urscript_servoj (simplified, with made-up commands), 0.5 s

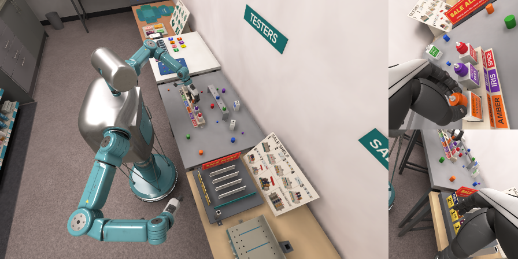R joints 124 116 -114 107 113 -80 -67, 280 -484 188, 0 0 -100, 51 86 0, 96, tips 15 -12 123, 21 106 124, 4 106 125. L joints 93 74 -112 111 88 -31 -12, 442 301 99, 0 0 -100, -70 71 0, 19, tips 16 -29 124, 24 -64 126, 7 -63 125. Torso joints 344. Base. Camera 380 -660 1114, 3 56 -83, 100 -9 -2
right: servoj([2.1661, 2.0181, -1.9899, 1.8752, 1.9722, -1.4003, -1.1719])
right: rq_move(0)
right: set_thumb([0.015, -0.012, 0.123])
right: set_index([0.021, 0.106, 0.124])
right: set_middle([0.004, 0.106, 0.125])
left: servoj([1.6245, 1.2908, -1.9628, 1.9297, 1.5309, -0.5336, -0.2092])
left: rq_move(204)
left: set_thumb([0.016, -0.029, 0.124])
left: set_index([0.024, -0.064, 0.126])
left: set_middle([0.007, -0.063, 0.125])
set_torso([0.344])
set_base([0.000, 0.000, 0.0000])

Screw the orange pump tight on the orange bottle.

left: servoj([1.4957, 1.0843, -1.7556, 1.5279, 2.1839, -1.0668, -1.4692])
left: rq_move(244)
left: set_thumb([0.017, -0.044, 0.120])
left: set_index([0.023, -0.055, 0.123])
left: set_middle([0.006, -0.057, 0.123])
